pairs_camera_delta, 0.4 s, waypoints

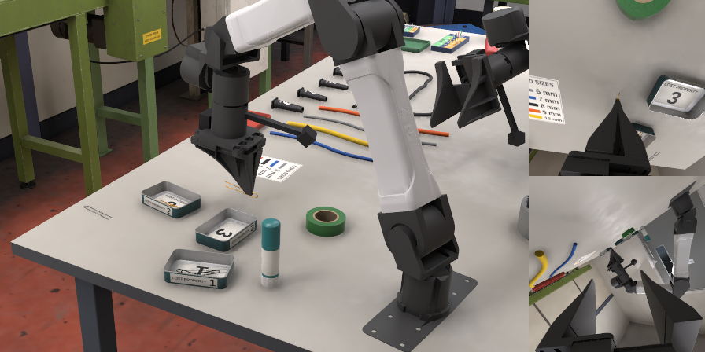R 328 -95 1275, -83 45 -33, 40 7 -92, 75. L -25 20 1174, -7 87 49, -50 39 -77, 0. Camera 1413, 1 -90 -44

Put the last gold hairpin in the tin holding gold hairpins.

R: position x=+0 y=+0 z=+0 | L: position x=-102 y=-29 z=-6 rotation rx=+3.2 ry=+3.8 rz=+9.6
